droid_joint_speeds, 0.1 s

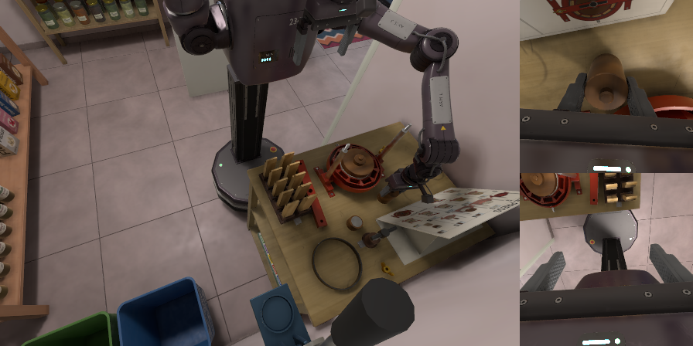R joints 168 11 -109 104 -63 73 -172, 308 17 1273, 0 0 -100, 0 -100 0, 110. L joints 90 36 -121 62 -62 14 105, 579 326 813, 0 0 -100, -25 -97 0, 49. Torso joints 734. Base. Camera 724 -324 1618, -43 23 -87, 37 93 6

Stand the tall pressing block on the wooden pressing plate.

[0.00, 0.01, 0.01, 0.01, 0.00, 0.00, 0.01, 0.00, 0.12, 0.07, 0.03, 0.13, -0.11, -0.02, 0.02, 0.64, 0.001, 0.000, 0.000, 0.00]
